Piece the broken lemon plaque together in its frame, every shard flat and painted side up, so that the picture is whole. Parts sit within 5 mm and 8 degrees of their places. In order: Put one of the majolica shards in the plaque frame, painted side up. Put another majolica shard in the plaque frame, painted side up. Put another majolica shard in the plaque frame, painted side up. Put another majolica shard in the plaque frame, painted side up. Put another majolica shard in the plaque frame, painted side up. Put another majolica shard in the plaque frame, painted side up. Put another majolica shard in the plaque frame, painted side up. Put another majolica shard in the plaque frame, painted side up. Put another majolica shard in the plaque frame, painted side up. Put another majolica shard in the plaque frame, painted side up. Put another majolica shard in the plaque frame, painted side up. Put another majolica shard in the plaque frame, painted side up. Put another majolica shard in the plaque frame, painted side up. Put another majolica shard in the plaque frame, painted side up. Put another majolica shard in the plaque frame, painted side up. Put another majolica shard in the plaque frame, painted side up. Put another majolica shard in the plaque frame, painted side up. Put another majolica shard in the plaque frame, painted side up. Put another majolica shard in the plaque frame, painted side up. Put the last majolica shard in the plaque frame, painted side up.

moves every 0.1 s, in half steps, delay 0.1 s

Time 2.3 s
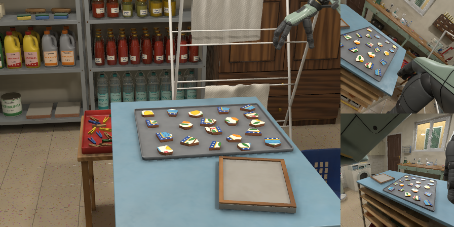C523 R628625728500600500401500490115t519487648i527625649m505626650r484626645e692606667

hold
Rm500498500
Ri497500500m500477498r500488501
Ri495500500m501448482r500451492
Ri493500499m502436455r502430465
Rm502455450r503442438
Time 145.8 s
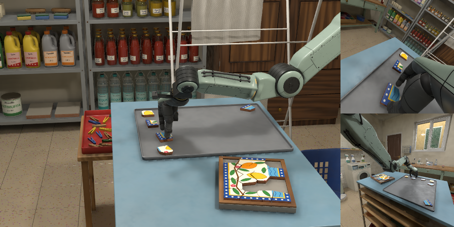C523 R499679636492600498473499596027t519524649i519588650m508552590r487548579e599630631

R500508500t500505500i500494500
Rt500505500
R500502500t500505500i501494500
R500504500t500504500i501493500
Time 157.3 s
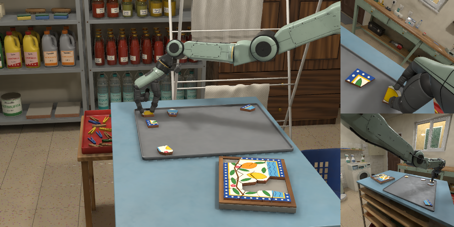C523 R479680688500600492401499483010t519535649i521575651m508552585r487549576e589613678

R506462490500498500500t501511497i502489497m500500496r500500497
R513462476500494500500t501509498i502491498m500500496r500501497
R525466453500486500500t501510497i501490497m500500496r500501497
R536468435498480498500t501513497i501487496m500501497r500501497
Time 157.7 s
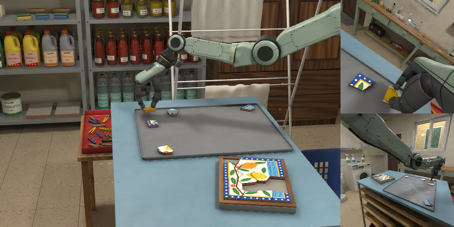C523 R480674686501600492402499481010t519535649i521575651m508552580r487549572e591617676

R548478413498476498500t501515496i502486495m500501498r500501497
R557488397500470498500t502516496i503484495m500501498r500501498
R563498388500468498500t502518495i503482494m500501499r500502499
R563500386498468498500t502519495
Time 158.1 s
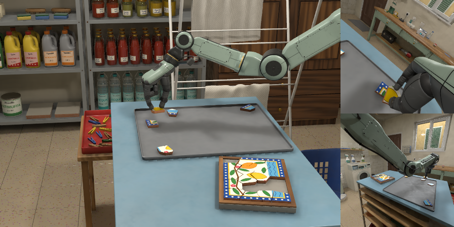C523 R491669668502600492407499464011t519534649i521575650m508553576r487551568e598629669

R563502386498466498500
R561500386498466498500
R561500388500466498500
R563500386500468496500
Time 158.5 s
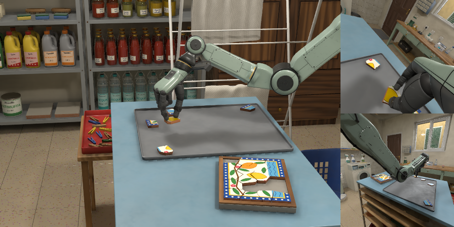C523 R505669644503600493418499443011t519534649i521575650m508554576r487552568e606639659

R563500386498468496500
R561500386498466498500
R561500386498466498500
R563500386498468498500
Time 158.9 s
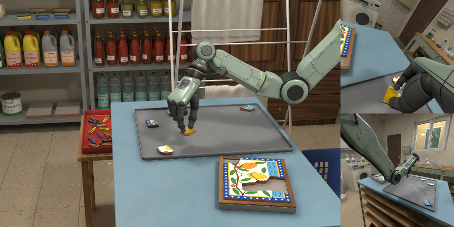C523 R519668619506600495434500424011t519534649i521575650m508554576r487552568e611644650

R563500386500468498500
R563500386500468498500
R563502388498468498500
R563500388498468498500
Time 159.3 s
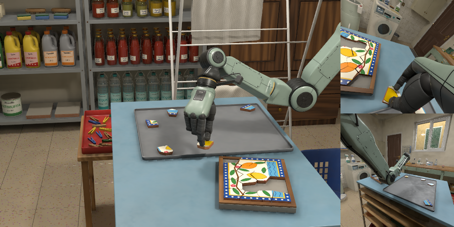C523 R533669595507600497455501411011t519534649i521575650m508554576r487552568e615646640

R563498388498468498500
R561498386498468500500
R561500386500468500500
R561500390500468498500
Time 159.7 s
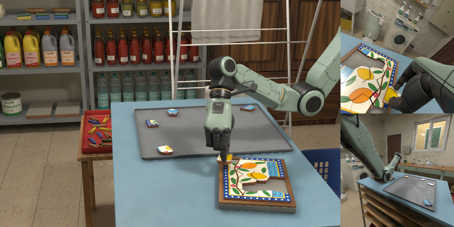C523 R547669570508600498477500403011t519534649i521575650m508554576r487552568e618646630

R556504403498472498500
R546508419498476500500
R533512445498484500500
R519514468498490500500
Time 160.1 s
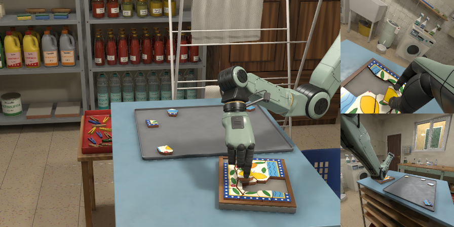C523 R560670549509600501499501400011t519534649i521575650m508554576r487552568e619644619

R508508484t502517495i503484495
R502502496t501511497i502489497r500500499
Rt501510497i501491497
Rt501509498
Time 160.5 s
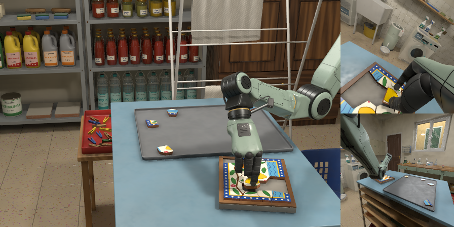C523 R562672544509600501504501400011t519534649i521575651m508554576r487552568e620643617

hold
R502502500498502508500
R504504500498506518500
R506508502498504516500
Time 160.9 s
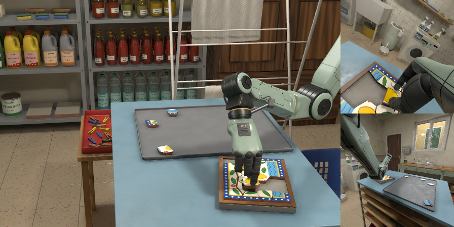C523 R562672544506600500503500400011t519534649i521574650m508554576r487552567e621644618

R504510500t501511497
R500512500t501510498
R498510500
R498510500
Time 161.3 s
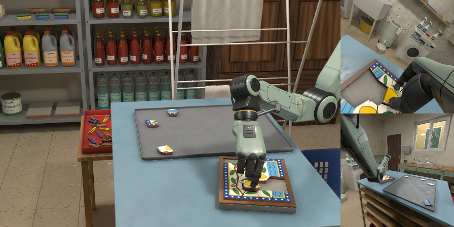C523 R563674544499600499501499400011t519534649i521575650m508554576r487552567e625647619

R500508502
R500504502
hold
hold
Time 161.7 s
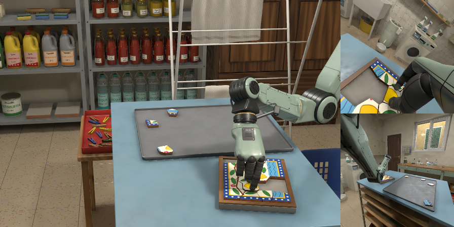C523 R562676545499600499501499400011t519534649i521575650m508554576r487552567e625647619

hold
hold
Rt501507498i501494498m500500502r500499503
Rt501502499i500500499m500496505r500498506
Rt500499500i499504500m499499511r500496509
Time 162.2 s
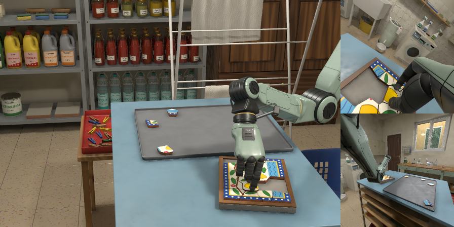C523 R562676545499600499501499400011t519534649i521575650m508554577r487551569e625647619

Rt500498500i499505500m500500507r500499508
Rm500500504r500499507
R500498500m500500503
R500488500
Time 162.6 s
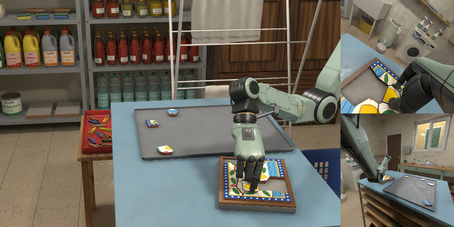C523 R562676545499600499501499400014t519533649i520580650m508552586r487549579e625647619

R500476502500502500500t500499500i500501500m500500503
R500472512500506500500m500501502
R503476526500510500500
R507486550500520500500
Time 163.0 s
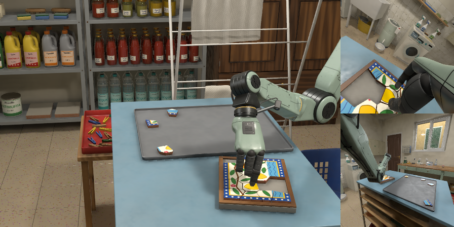C523 R562671546499600499498499400016t519532649i520581650m508552589r487548580e625647619

R512496574500532498500
R514500598500542498500
R515500616502548500500
R515500624502552498500
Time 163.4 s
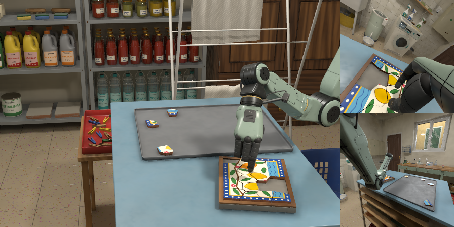C523 R565670564499600499472498404016t519532649i520581650m508553589r487548580e633654628

R517502626500554496500
R517502624500554496500
R515502624502552498500
R515502626502552498500
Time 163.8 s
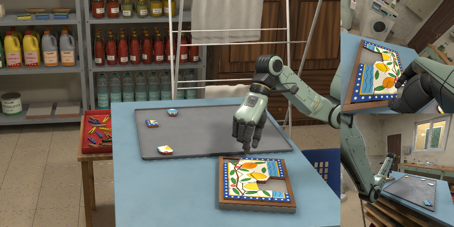C523 R568669591500600497436498423016t519532649i520581650m508553589r487548580e648662641

R517502626500554496500
R517502624500554496500
R515502624502552498500
R515500626502552498500
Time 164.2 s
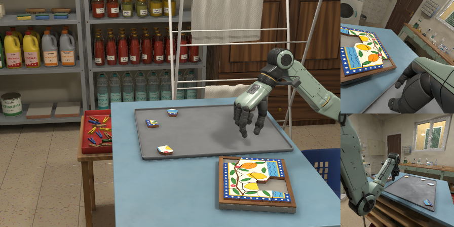C523 R572670619501600495411499454016t519532649i520581650m508553589r487548580e662665649

R517500626500554498500
R517502626500554498500
R515502624500552498500
R515502626500554498500
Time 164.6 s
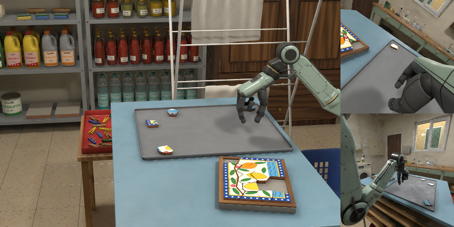C523 R575670646500600493400499493016t519532649i520581650m508553589r487548580e672665651

R515500626502554500500
R517502626502554500500
R517502626500554500500
R517502626500552500500
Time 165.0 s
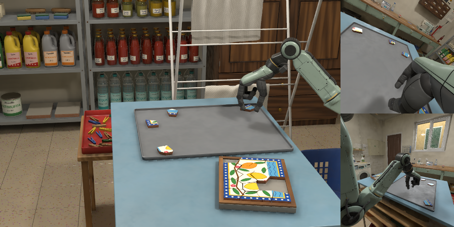C523 R578670673497600492406500533016t519532649i520581650m508553589r487548580e675665650

R515502624502552500500
R513508610502548498500
R512516592502540498500
R510520564504528498500
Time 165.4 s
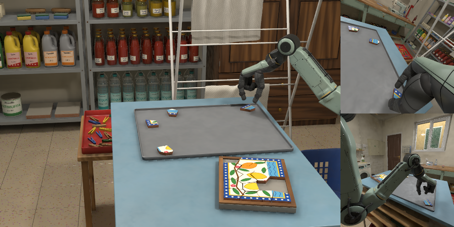C523 R581671698494599492424501565016t519532649i520581650m508553589r487548580e671665652

R505518540504518500500
R501510520
R500504506
hold
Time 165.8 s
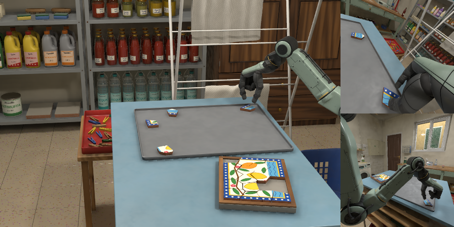C523 R582674706493600494431500573016t519532649i520581650m508553589r487548580e671665653

hold
R500510500502502500500
R500520500
R500524500
R500524500
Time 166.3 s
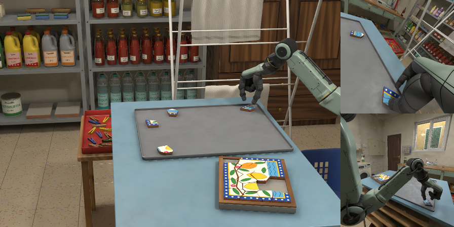C523 R582676706493600495432499573016t519532649i520581650m508553589r487548580e672665652

R500520500
R500514500t500502500i500499500
R500508500t500506500i500495500
R500504500
